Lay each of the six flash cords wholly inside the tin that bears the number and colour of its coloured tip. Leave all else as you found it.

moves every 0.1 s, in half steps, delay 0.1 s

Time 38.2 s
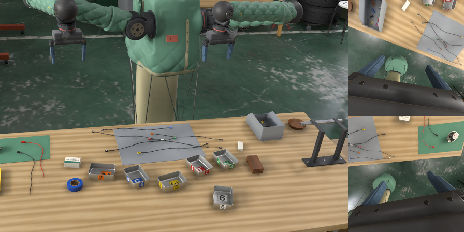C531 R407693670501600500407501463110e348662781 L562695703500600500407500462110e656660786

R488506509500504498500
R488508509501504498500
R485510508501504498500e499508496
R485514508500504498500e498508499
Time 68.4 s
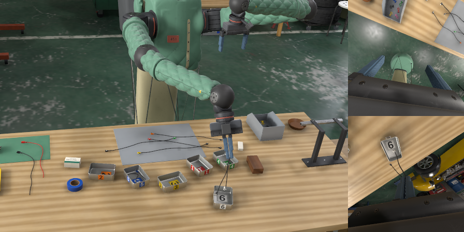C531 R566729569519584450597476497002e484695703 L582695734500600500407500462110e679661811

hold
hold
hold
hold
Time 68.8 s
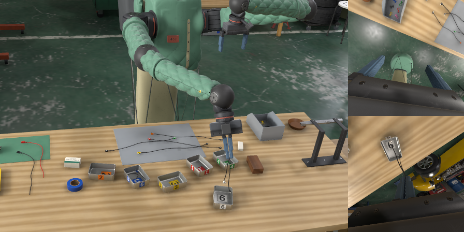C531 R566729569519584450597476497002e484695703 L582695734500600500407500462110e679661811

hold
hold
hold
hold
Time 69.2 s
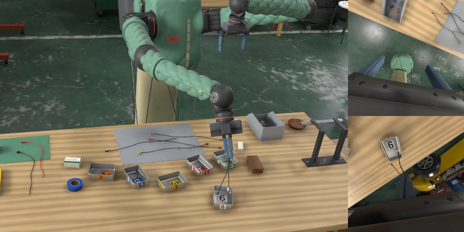C531 R566729569519584450597476497002e484695703 L582695734500600500407500462110e679661811

hold
hold
hold
hold
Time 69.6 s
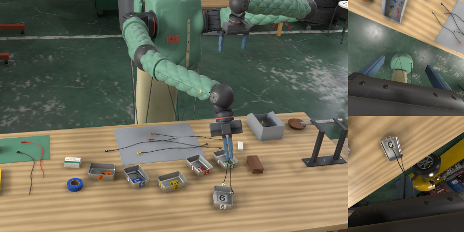C531 R566729569519584450597476497002e484695703 L582695734500600500407500462110e679661811

hold
hold
hold
hold
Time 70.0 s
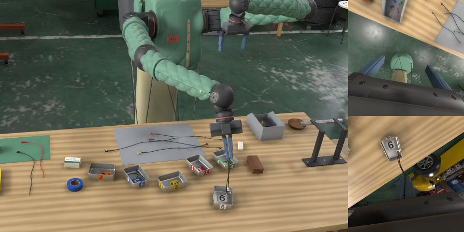C531 R566729569519584450597476497002e484695703 L582695734500600500407500462110e679661811

hold
hold
hold
hold
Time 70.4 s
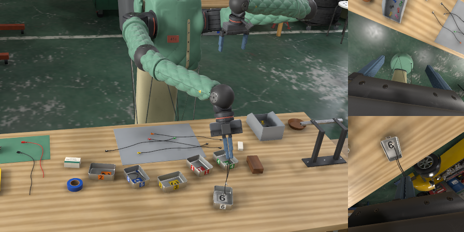C531 R566729569519584450597476497002e484695703 L582695734500600500407500462110e679661811

hold
hold
hold
hold
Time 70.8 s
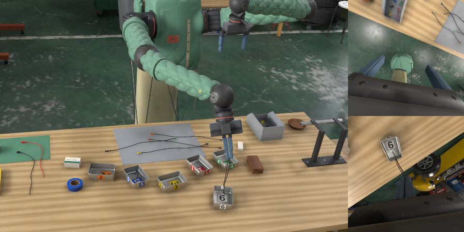C531 R566729569519584450597476497002e484695703 L582695734500600500407500462110e679661811

hold
hold
hold
hold
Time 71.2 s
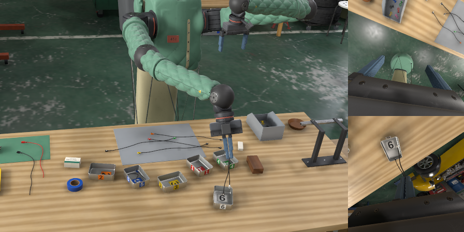C531 R566729569519584450597476497002e484695703 L582695734500600500407500462110e679661811

hold
hold
hold
hold
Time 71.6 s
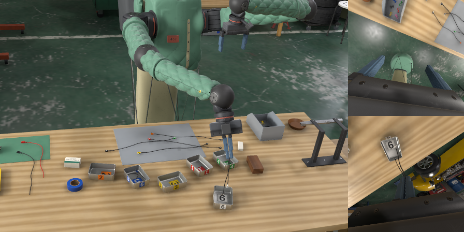C531 R566729569519584450597476497002e484695703 L582695734500600500407500462110e679661811

hold
hold
hold
hold
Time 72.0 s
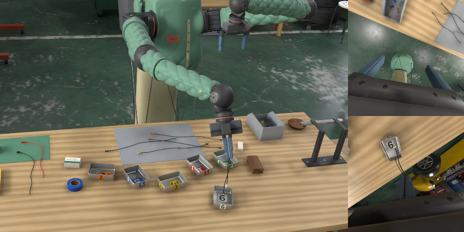C531 R566729569519584450597476497002e484695703 L582695734500600500407500462110e679661811

hold
R497508505
R499522502
R498540499498500499500
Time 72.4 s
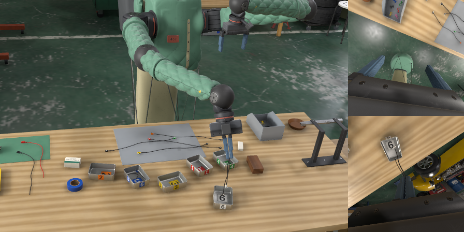C531 R566731569519584450597476497002e485696703 L582695734500600500407500462110e679661811

R498550499499504496500
R496544501504524484500e543530506
R497526505509546471500
R496508507516570457500
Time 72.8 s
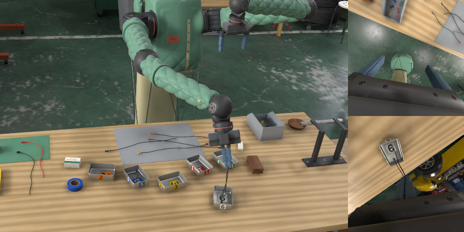C531 R566740568520584449594469485002e483700703 L582695734500600500407500462110e679661811

R496500507520586448500
R500498506521592443500
R499500504521594443500e552512510
R499498504523592443500
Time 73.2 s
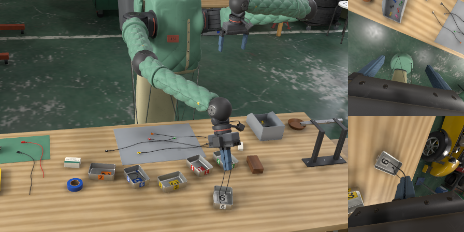C531 R566742568520583448550446432002e483702703 L582695734500600500407500462110e679661811

R497494505523594443500
R496498507522594441500
R498500507521594443500
R497508505521594443500e549518508
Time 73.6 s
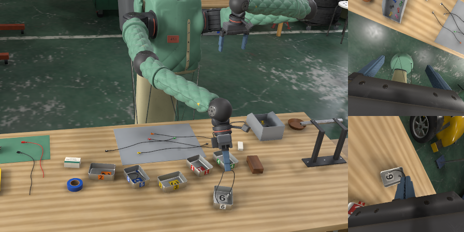C531 R566742568520584449482452414002e483702703 L582695734500600500407500462110e679661811

R500522506523594443500e547520507
R497536505521592443500e541530506 Le500508492
R498548507521590443500e543538506
R497552505521590443500e543544508
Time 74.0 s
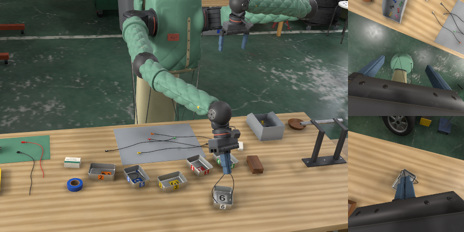C531 R566747568519584449417486445002e483704702 L582694734500600500407500462110e679660811

R499542504522594441500e546534509
R498540507522594441500
R498536507520596441500
R498528507521594443500
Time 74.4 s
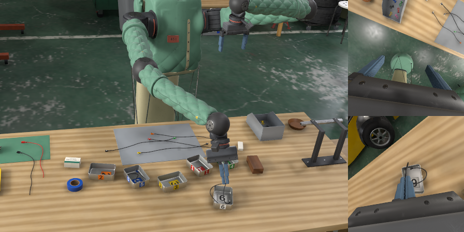C531 R566758568520584449405529511002e483711702 L582695734500600500407500462110e679661811

R500528506523594443500
R497528505523592443500
R497526505521594443500e548524511
R496526507521594443500e544520510 Le498508492
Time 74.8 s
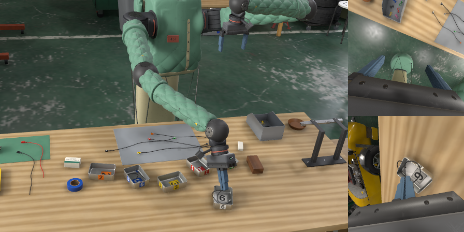C531 R566766568520584449462554575002e484717702 L582695734500600500407500462110e679662811

R498524507521594443500e548524513
R497524505519588446500e551524514
R498528507517578451500
R497516505507534478500
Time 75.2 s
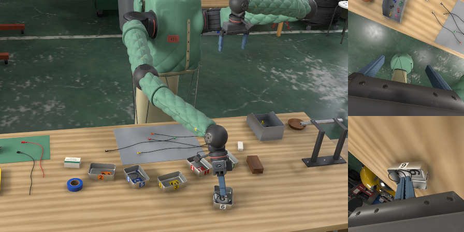C531 R566772568519584449529545584002e484719703 L582695734500600500407500462110e679661811

R498508507496486509500
R498500507488444534500
R498494507482420550500
R497494505479408557500
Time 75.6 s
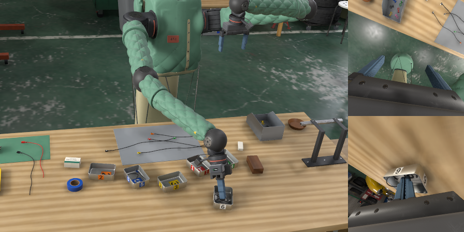C531 R566775568520584449527545585002e484721703 L582695734500600500407500462110e679661811

R500494506477408557500
R498496507479408555500e544500510
R497494505480412552500
R497490503485436539500
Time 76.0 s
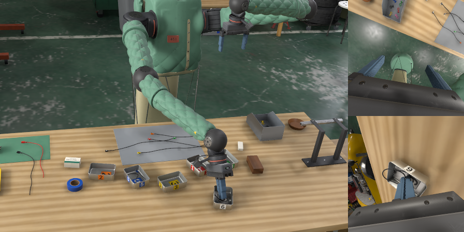C531 R566775568519584449451553569002e484721703 L582695734500600500407500462110e679661811

R500494508491462523512
R498496507496484509500
hold
hold
